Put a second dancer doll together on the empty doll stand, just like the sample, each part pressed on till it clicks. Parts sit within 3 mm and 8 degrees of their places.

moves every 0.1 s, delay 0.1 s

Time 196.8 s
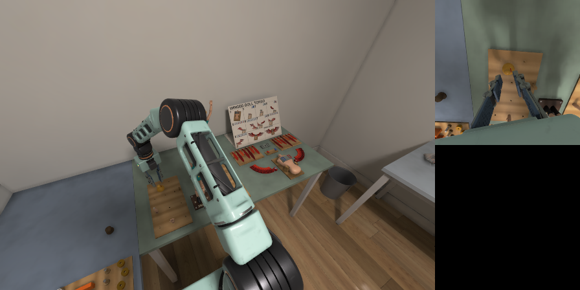C540 R421672381502600499572500570031e479552337

hold
hold
hold
hold
R500506500
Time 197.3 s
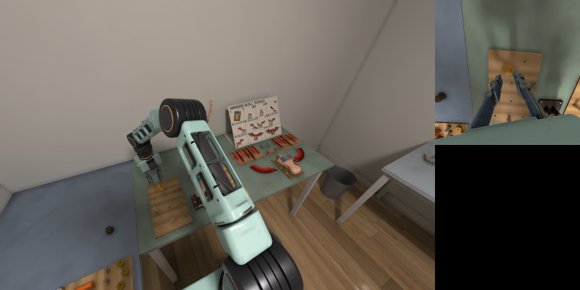C540 R421672381501600499572500570031e479552337

R500512500
R500518500
R500519500
R500516500
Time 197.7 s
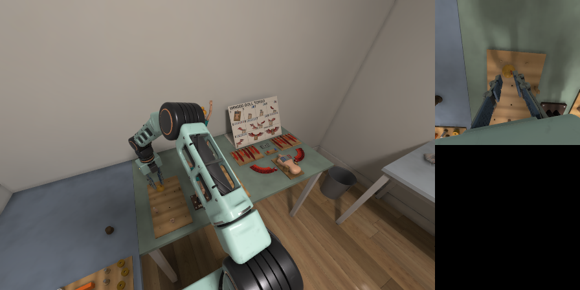C540 R421678380502600499572500570031e478554338

R500511500
hold
hold
R500500500500500500469
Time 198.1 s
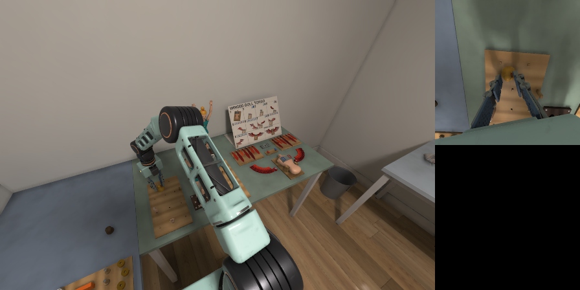C540 R421681381502600499572500570031e476557339

hold
hold
hold
hold
